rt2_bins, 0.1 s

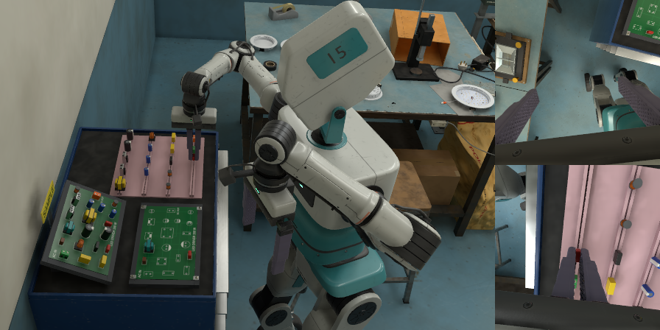R 289 -358 45, 0 0 -100, 92 -39 0, 8. L 364 259 321, 0 0 -100, 0 -100 0, 128. Base. Camera 763 950 1202, -34 -68 -65, -91 40 7

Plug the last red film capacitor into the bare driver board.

0 132 138 129 128 128 114 255 128 128 128 128 128 128 0 128 128 128
